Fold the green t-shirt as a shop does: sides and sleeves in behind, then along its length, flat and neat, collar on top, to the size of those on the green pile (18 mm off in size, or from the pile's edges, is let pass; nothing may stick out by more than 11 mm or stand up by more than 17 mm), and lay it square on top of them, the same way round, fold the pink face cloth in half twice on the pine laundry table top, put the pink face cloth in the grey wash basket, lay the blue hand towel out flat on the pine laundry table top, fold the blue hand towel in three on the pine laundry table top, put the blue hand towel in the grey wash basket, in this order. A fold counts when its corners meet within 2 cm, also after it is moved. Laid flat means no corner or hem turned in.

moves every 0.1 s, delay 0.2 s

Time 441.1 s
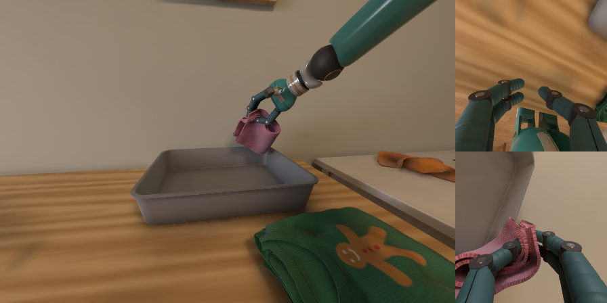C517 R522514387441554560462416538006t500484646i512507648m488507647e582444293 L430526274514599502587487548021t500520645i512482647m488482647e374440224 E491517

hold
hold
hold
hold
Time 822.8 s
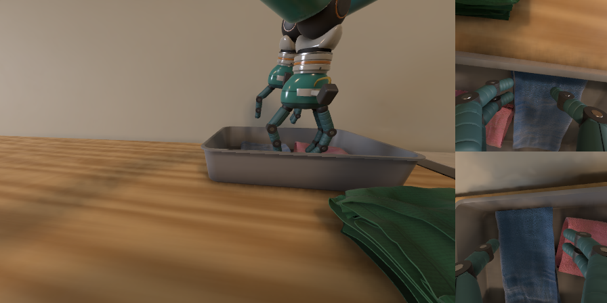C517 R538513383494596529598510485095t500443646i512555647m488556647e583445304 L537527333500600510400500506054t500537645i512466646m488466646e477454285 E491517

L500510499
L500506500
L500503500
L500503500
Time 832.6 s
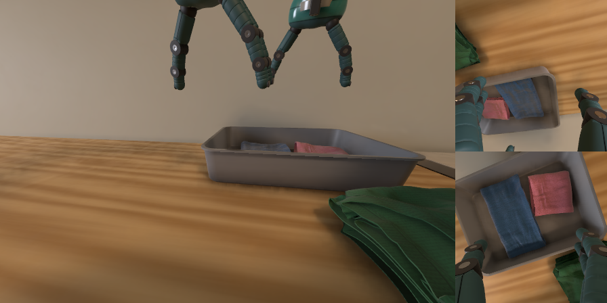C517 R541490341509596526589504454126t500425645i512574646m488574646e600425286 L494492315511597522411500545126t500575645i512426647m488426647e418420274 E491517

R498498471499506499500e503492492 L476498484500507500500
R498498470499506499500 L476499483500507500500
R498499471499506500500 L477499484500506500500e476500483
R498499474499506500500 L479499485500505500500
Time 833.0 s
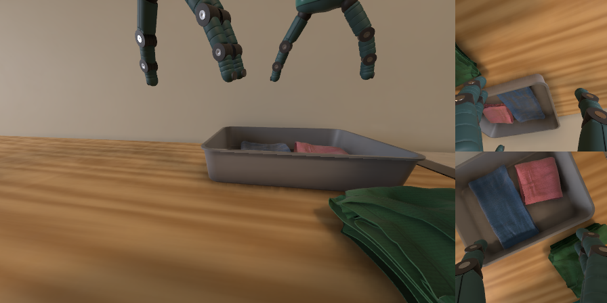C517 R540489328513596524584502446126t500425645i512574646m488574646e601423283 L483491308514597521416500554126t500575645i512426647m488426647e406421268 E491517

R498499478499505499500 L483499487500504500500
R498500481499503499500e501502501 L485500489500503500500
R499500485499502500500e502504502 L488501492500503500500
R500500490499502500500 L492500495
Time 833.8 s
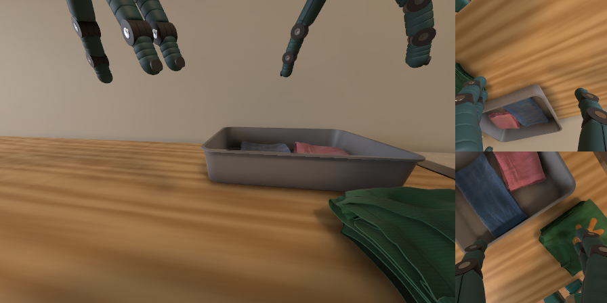C517 R539488312516597521578500438126t500425645i512574646m488574646e602422282 L471491300516596521422500562126t500575645i512426647m488426647e394422259 E491517

hold
hold
hold
hold
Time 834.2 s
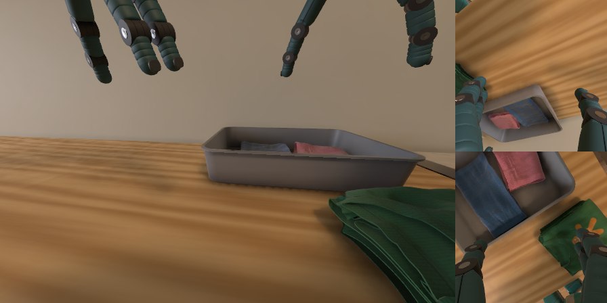C517 R539488313516597521578500438126t500425645i512574646m488574646e602422282 L471491300516597521422500562126t500575645i512426647m488426647e394422259 E491517

hold
hold
hold
hold
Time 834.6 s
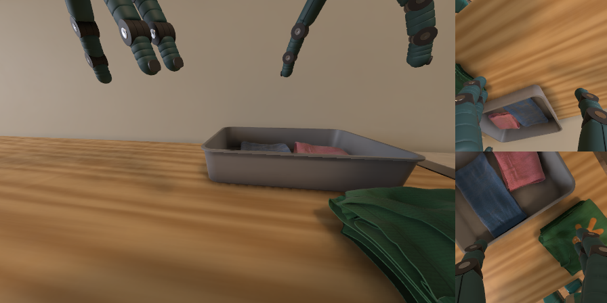C517 R539488313516597521578500438126t500425645i512574646m488574646e602422282 L471491300516597521422500562126t500575645i512426647m488426647e394422259 E491517

done
